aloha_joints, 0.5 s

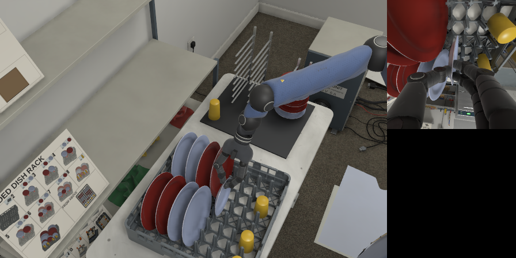R joints 94 15 -99 102 -58 11 -33, 652 217 961, -16 40 -90, -85 -52 -8, 0, tips 0 -10 175, 15 9 178, -15 9 178. Torso joints 721. Base. Camera -47 712 2219, 59 -30 -75, -47 -88 -1
[1.633, 0.256, -1.733, 1.779, -1.009, 0.199, -0.568, 0.00, 0.000, -0.010, 0.175, 0.015, 0.009, 0.178, -0.015, 0.009, 0.178, 0.721, 0.000, 0.000, 0.000]

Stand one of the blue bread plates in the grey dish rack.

[1.577, 0.251, -1.780, 1.760, -0.968, 0.147, -0.606, 0.00, 0.000, 0.012, 0.164, 0.015, -0.012, 0.167, -0.015, -0.011, 0.168, 0.723, 0.000, 0.000, 0.000]
